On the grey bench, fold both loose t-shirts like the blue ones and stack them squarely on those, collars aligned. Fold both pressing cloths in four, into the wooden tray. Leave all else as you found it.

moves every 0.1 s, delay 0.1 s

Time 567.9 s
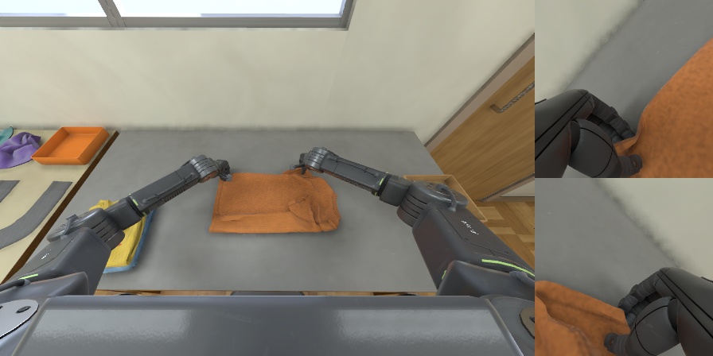C554 R538652370500600502501498600013t513525604i518551606m504551605r489551602l477553592e588588292 L456652361500600502484502401011t512474604i518450605m503450605r489449602l477448592e403596280 E500554

R501502498502500500500t500503501i500495500m500495500r500495500l500495500 L500501498501500500500t500497500i500505500m500504500r500505500l500505500
Rt500504501i500494500m500494500r500495500l500494500 L500502498502500500500t500495500i500506500m500505500r500506500l500506500
Rt500505500i500494500m500494500r500495500l500494500 Lt501494500i500506500m500505500r500506500l500506500
Rt500507499i500493498m500494499r500494500l500494499 Li500507499m500506500r500506500l500506500
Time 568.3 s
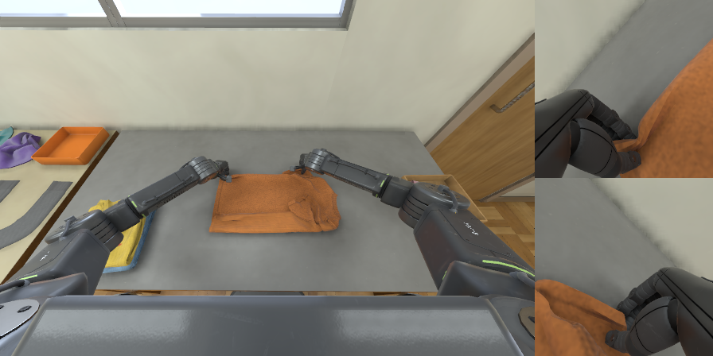C554 R538652369500600504501496600006t513527605i518546606m503546606r489547602l476548592e588588291 L456652361500600503485503401005t512471605i518454606m503454606r489454603l477453592e403596280 E500554

Rt500508499i500493498m500494499r500494500l501494499 L500502500t500493500i500507498m500506500r500506500l500505500
Rt500504499i500497499m500498499r500495500 Lt501495499i499504499m500502499
Rt500512497i499494498m500497499 Lt501486496i499508497m500504498
R501500500t501519493i498490496m501495497 Lt502479492i498513495m501507496
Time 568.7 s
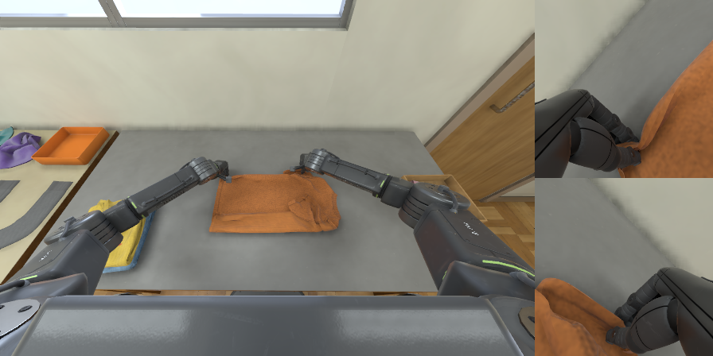C554 R538652369500600504501496600000t513529606i518541605m503541606r489540603l477540591e588588292 L456652361500600504485504401000t512470606i518457606m503458607r489461603l476459592e403596280 E500554

R501497502t502522491i498488495m501494497 Lt503476490i498514494m501508496
R502493504
R502490506
R503488507 Lt503477491
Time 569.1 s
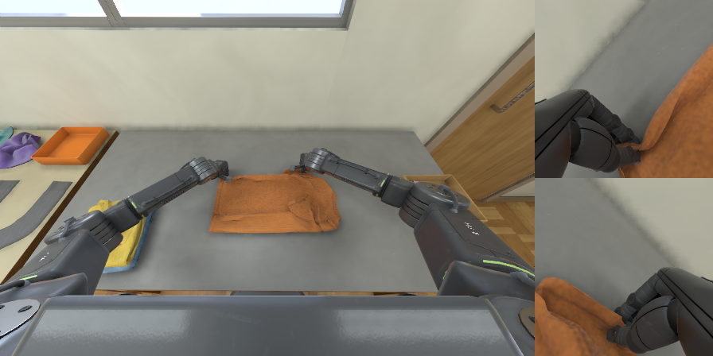C555 R539651370500600504501496600000t513531605i521539605m504541606r489539602l477540591e588587291 L456652360500600504485504401000t512469605i520459605m503458606r489462603l477460592e403596279 E500554

R503488508i495491496
R504491510500501500500e497492507 Li496512495
R504495511
R504497512501502500500
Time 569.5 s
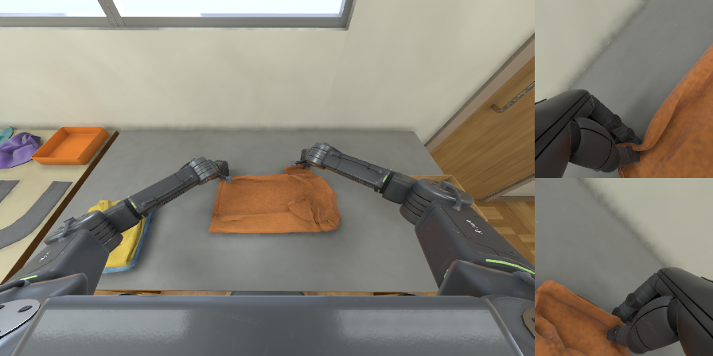C555 R540648373500600504501496600000t513531605i521539605m504541606r489539602l477540591e588585293 L456652360501600504485504401000t511468605i517458605m503458606r489462603l477460592e403596279 E500554

R505498513502503500500
R505499513502503500500
R505499513502503500500
R504499513502503500500
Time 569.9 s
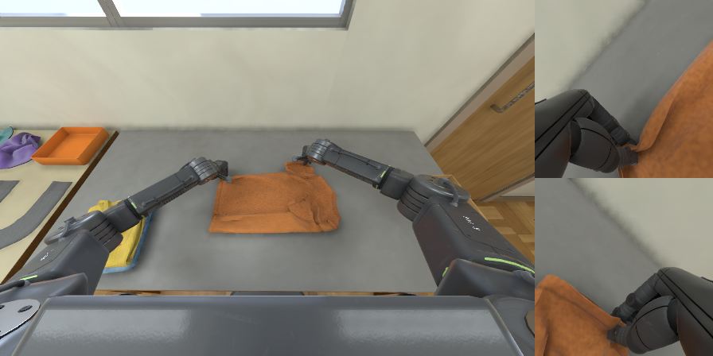C555 R541647377500600505504495600000t513531605i521540605m504541606r489539602l477540591e586585295 L456652360501600504485504401000t509469605i515458605m503458606r489462603l477460592e403596279 E500554

R505499512
R504499511501503500500
R503499509501502500500
R502499506
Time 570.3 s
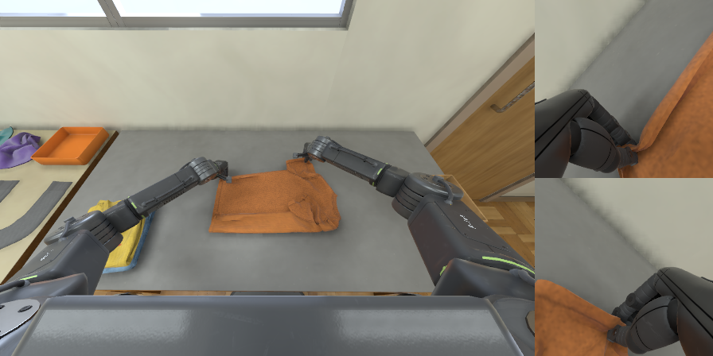C555 R543647381500600506507494600000t513531605i521540605m504541606r489539602l477540591e584584296 L456652360501600504485504401000t509469605i515458605m503458606r489462603l477460592e403596279 E500554

hold
hold
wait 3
R500495499 L499500499
R500490498499499500500 L499498499
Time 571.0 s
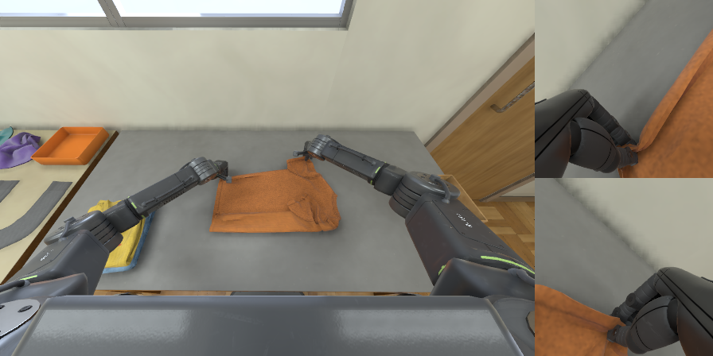C555 R543647383500600507508493599000t513531605i521540605m504541606r489539602l477540591e583584296 L456652360501600504485504401000t509469605i515458605m503458606r489462603l477460592e403596279 E500554

R500484498499498500500 L499496499e498496502
R500482496499497500500 L500494499e498495502
R500480495499497499500 L501492498501500500500
R500480493498497500500 L501491498
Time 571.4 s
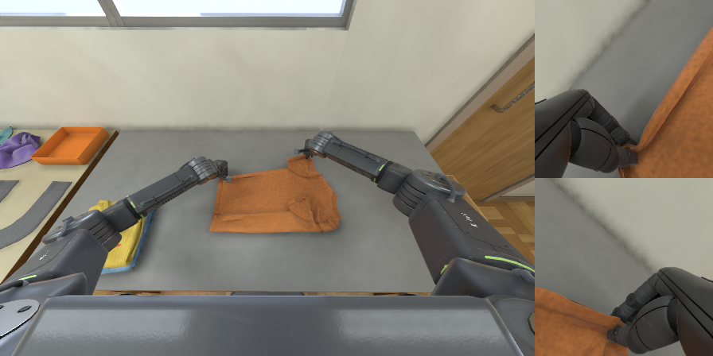C555 R544642382500600506506494600000t513531605i521540605m504541606r489539602l477540591e586582296 L456651360500600504485504401000t509469605i515458605m503458606r489462603l477460592e402595279 E500554

R500479493498497500500 L501491498
R501479491498496500500 L500491499
R500479489500496500500 L500491498501500500500
R501479487501496500500 L500490497502500499500
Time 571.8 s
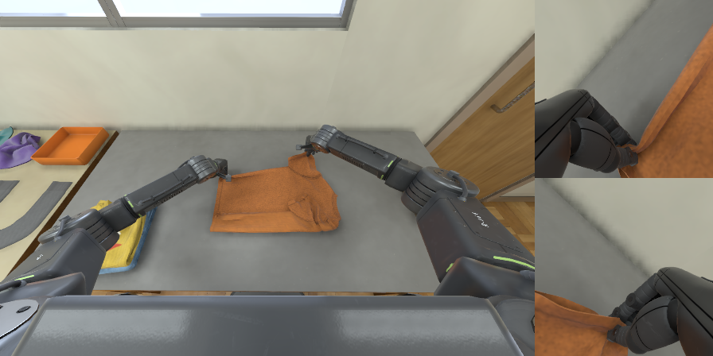C555 R543636380500600504502496600000t513531605i521540605m504541606r489539602l477540591e590579295 L456648360500600505485505401000t509469605i515458605m503458606r489462603l477460592e401594279 E500554

R500479484503496500500 L500490495503501499500
R500478481503496500500e519491491 L500490493504502499500
R500479477504496500500e520491490 L500490491504502500500
R500479474504496501500 L500490490504502500500
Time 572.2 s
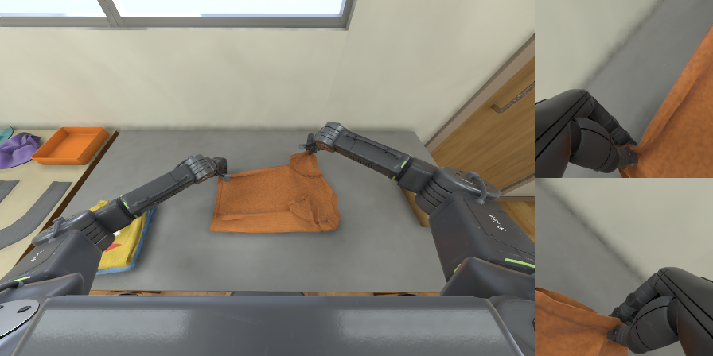C555 R543630375500600507498493600000t513531605i521540605m504541606r489539602l477540591e594577293 L456646359501600508484508402000t509469605i515458605m503458606r489462603l477460592e400594278 E500554

R500482472504496501500 L500492490505502499500
R500485471504496501500 L500494491505502499500
R499490470504495500500 L500497491505502499500
R499494469504495500500 L500498492505501499500
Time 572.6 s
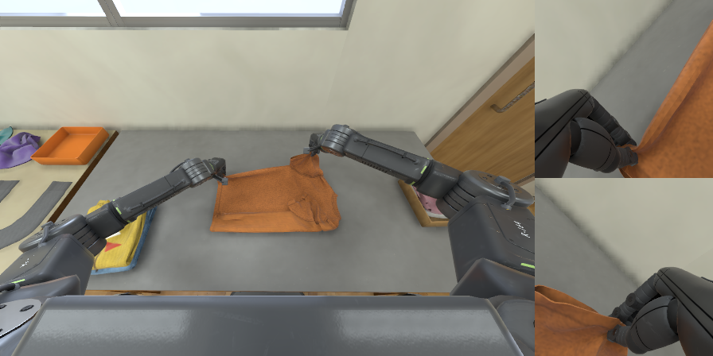C555 R543623367499599512494488599000t513531605i521540605m504541606r489539602l477540591e601575288 L456643356502599513482513403000t509469605i515458605m503458606r489462603l477460592e397593275 E500554

R499498468505495501500 L500500492505501499500
R500501467505495501500 L500500492505501499500
R500503466506495501500 L500500492505502499500
R500504466506495501500 L500501492505502499500
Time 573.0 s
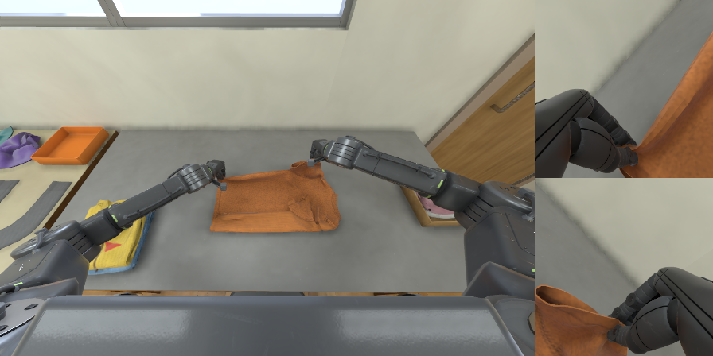C555 R543622357498598518488482598000t513531605i521540605m504541606r489539602l477540591e607575281 L456642354504598519480519404000t509469605i515458605m503458606r489462603l477460592e395594272 E500554

R499505466506495501500 L499501493506501499500
R499506467505496502500e513500480 L499501493506501499500
R500508469505496502500 L499501493506501499500
R500509471505496501500 L500501492505502499500
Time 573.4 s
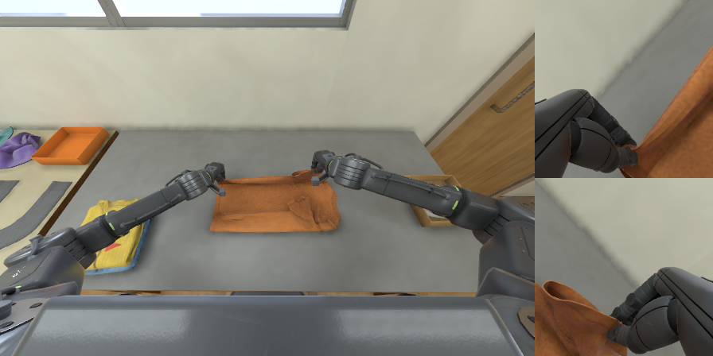C555 R543624347496597524483475595000t513531605i521540605m504541606r489539602l477540591e612577274 L456643352505597525479525405000t509469605i515458605m503458606r489462603l477460592e393595269 E500554

R500512472505496501500 L500502493505502499500
R500513473505496501500 L500503493505502498500
R500516475505497501500 L500503493505501498500
R500518476505497501500 L500504493505501499500
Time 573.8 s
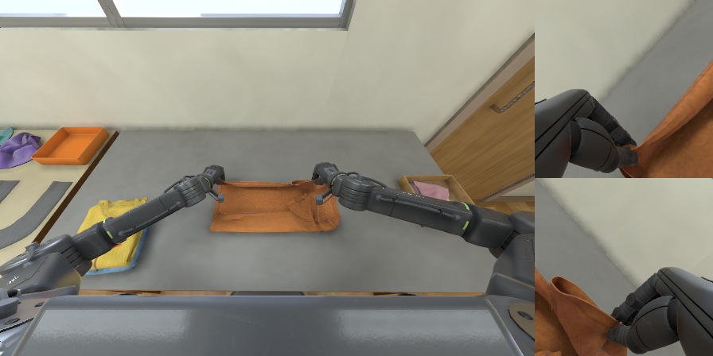C555 R542627338494595530480469593000t513531605i521540605m504541606r489539602l477540591e616578267 L456644350507595530478531408000t509469605i515458605m503458606r489462603l477460592e392596265 E500554

R500520478505497501500 L499504493505501499500
R500521479505497502500 L499505494504501499500
R499520481504497502500 L499505494504501499500
R499520483504497501500 L500505495504501499500
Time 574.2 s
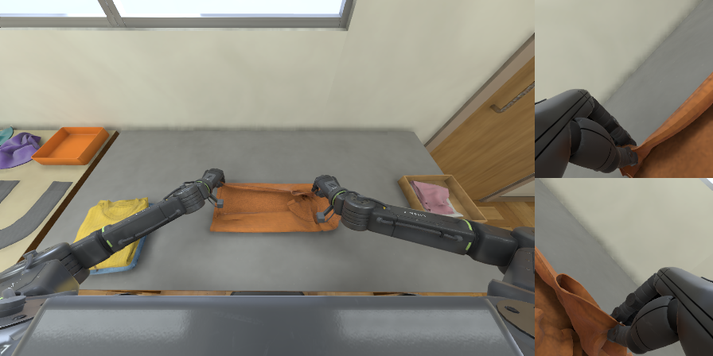C555 R542634331491593535477464590000t513531605i521540605m504541606r489539602l477540591e617580262 L456645349509593535477536410000t509469605i515458605m503458606r489462603l477460592e392598262 E500554

R499519485503498501500 L500505495504501499500
R500518487503498501500 L500505495504501499500
R500517489503498501500 L499506495503501499500
R500516490503498501500 L500506496503501499500
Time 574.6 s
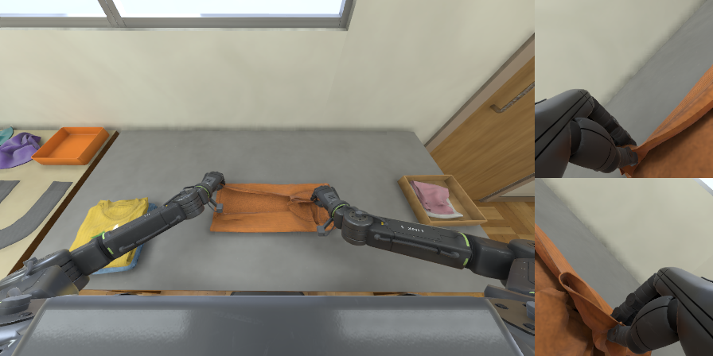C555 R542640326489592539475460588000t513531605i521540605m504541606r489539602l477540591e617583258 L456647347510592539476540411000t509469605i515458605m503458606r489462603l477460592e392599259 E500554

R500515491e498506497 L500506496503501499500e501503496
R500514493502499501500 L500506497
R499510495 L500504497502501500500
R500505497501499500500
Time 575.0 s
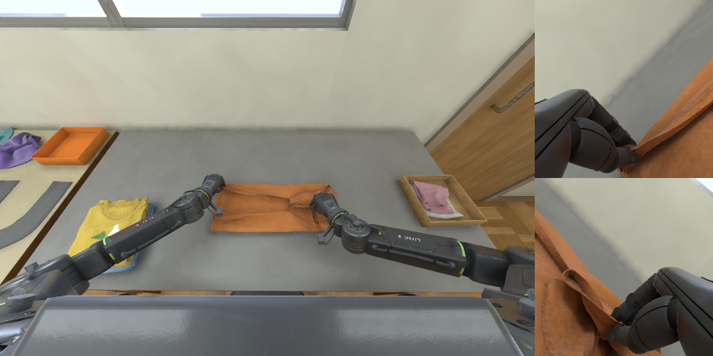C555 R542646324487590541474457586000t513531605i521540605m504541606r489539602l477540591e616586256 L456649346512590542476543413000t510469605i515458605m503458606r489462603l477460592e393601257 E500554

hold
hold
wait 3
R500500497500498500500 L500500498
R500500496500495500500 L500501497501500500500
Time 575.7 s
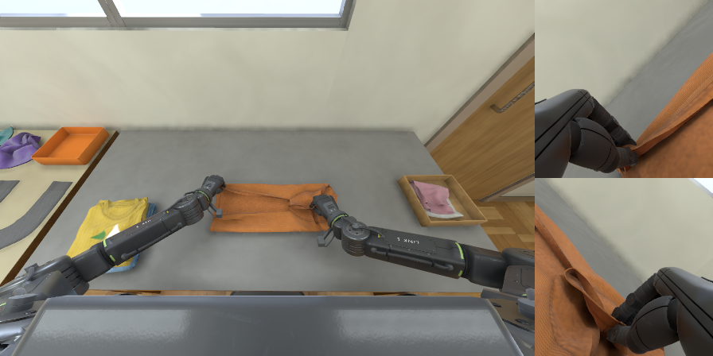C555 R542647323487590542473456586000t513531605i521540605m504541606r489539602l477540591e616586256 L456649346512590542475544414000t510469605i515458605m503458606r489462603l477460592e393601257 E500554

R501501494500493500500 L500501495502500499500
R501501493500491500500 L500501494
R501501493500491500500 L499501494502500499500
R501501494499492500500t502520492 L499501495t505477491
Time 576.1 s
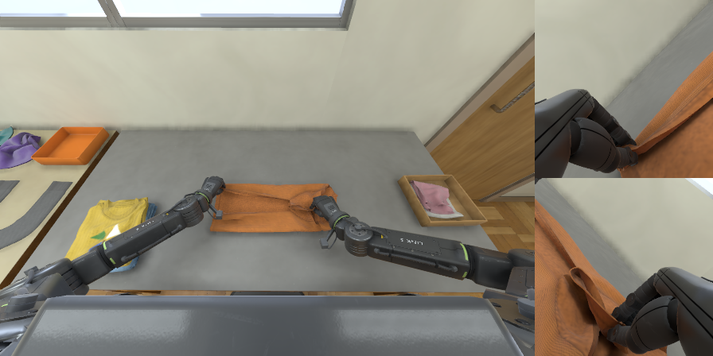C555 R542647322484590541467456584000t513531605i521540605m504541606r489539602l477540591e617584255 L456650345512589543475545414000t510469605i515458605m503458606r489462603l477460592e393601255 E500554

R501501495496495498500t501515494i496494497m499497498r500502500l499503501 L500500496496500501500t504483494i502509497m501504498r500497500l500498500
R502501496492497496500t500508498i497500499m499501499r500505500l499505501 L500500496490500503500t504490497i502505498m500501498r500495500l500497499
R502500496488499495500t500498500i498510501m499510500r500511500l500513500 L499499496485500504500t503502499i502492501m500492499r499489500l500489500
R501500496487500494500t501503500i499506501m500504500r500506500l500504500 L499499496483500505500t502497499i502496501m500498499r500495500l500495500
